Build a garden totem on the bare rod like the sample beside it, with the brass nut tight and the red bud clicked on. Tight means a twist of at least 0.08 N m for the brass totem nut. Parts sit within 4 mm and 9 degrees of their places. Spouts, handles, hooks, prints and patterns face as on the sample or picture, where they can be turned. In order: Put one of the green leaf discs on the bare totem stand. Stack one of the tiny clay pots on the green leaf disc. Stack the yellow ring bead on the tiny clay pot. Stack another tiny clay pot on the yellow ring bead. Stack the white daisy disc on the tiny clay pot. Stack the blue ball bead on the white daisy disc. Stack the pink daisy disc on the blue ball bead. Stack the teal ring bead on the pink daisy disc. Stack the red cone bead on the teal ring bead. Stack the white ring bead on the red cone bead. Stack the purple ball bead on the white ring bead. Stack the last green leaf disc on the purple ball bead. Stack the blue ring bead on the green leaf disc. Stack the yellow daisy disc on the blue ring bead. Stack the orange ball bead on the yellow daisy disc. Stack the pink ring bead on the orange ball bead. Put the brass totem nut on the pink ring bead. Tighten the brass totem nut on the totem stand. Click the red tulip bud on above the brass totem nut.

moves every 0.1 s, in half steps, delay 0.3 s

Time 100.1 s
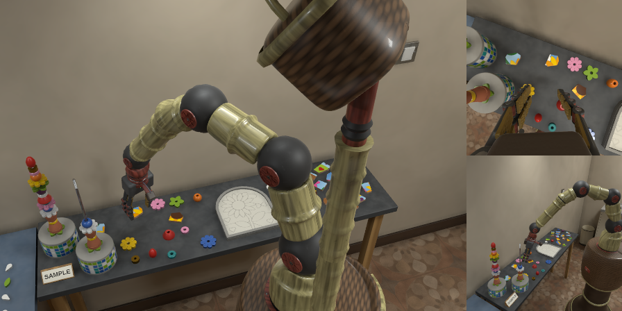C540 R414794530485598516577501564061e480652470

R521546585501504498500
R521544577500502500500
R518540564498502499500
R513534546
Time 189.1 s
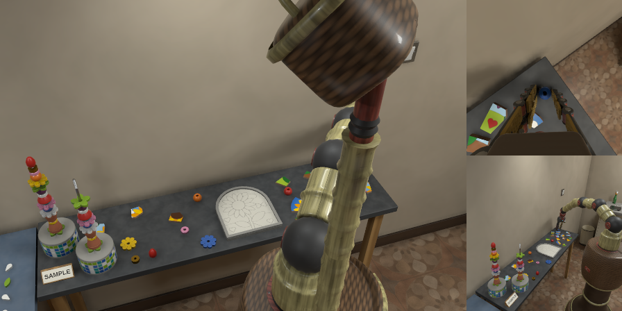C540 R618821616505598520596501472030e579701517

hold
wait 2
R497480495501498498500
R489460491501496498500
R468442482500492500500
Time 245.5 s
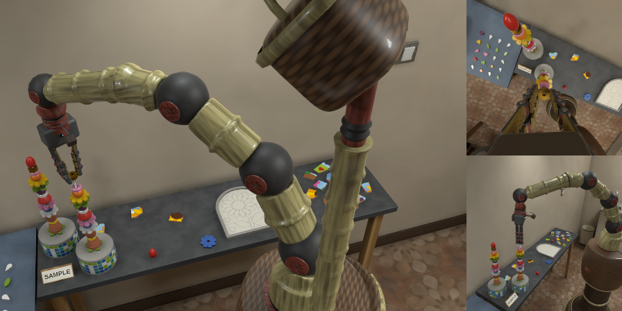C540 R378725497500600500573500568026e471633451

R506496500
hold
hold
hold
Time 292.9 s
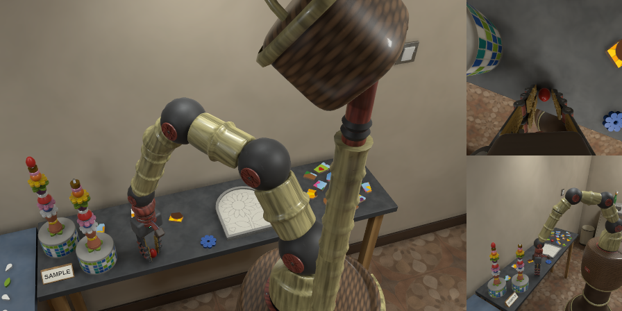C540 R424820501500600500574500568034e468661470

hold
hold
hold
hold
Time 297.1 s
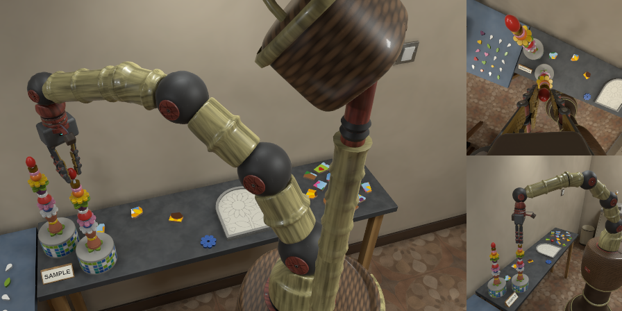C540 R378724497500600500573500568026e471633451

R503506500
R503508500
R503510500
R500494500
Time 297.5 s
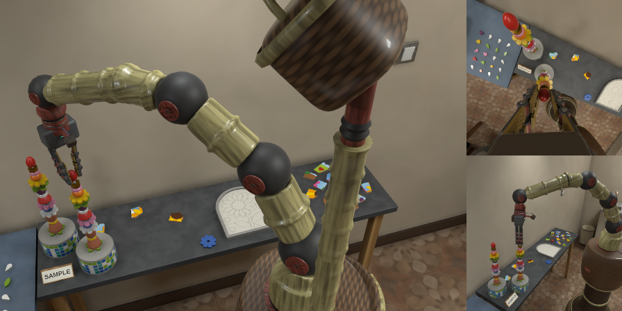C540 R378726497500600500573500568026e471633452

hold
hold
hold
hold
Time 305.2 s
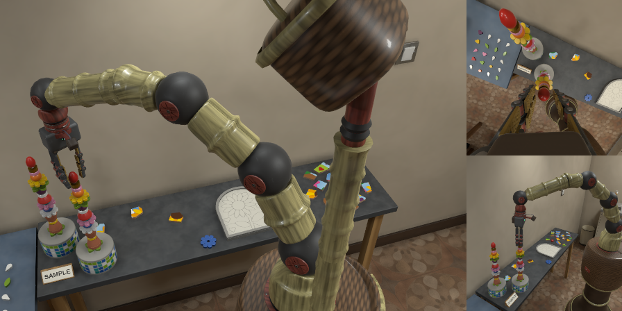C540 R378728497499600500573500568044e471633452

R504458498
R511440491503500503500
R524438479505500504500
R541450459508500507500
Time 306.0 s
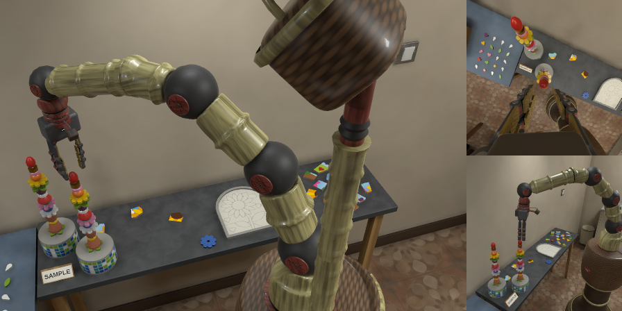C540 R384716491496600505573500568044e484621443

R539502462508500507500
R523502477505500504500
R512500492
hold
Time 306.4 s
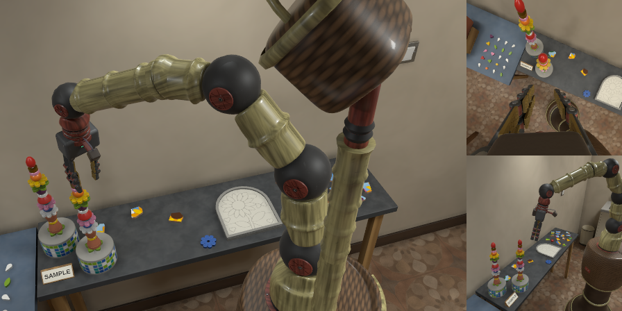C540 R396715477486598515573500568050e500613432

hold
hold
hold
hold
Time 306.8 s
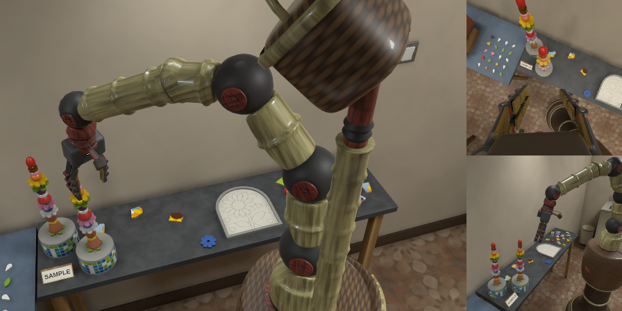C540 R398716475485598516573500568070e502613431

hold
hold
hold
hold
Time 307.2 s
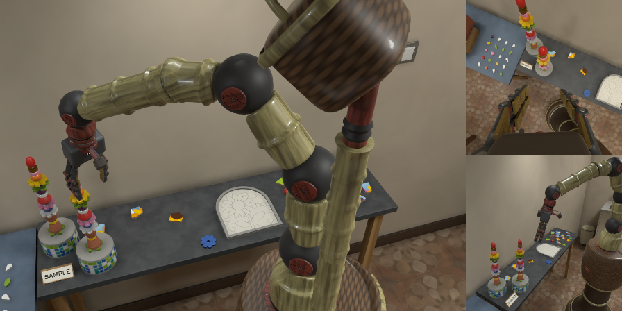C540 R398716475485598516573500568070e502613431

hold
hold
hold
hold
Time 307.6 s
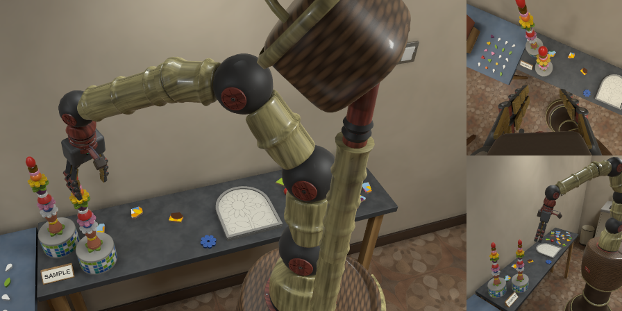C540 R398716475485598516573500568070e502613431

done
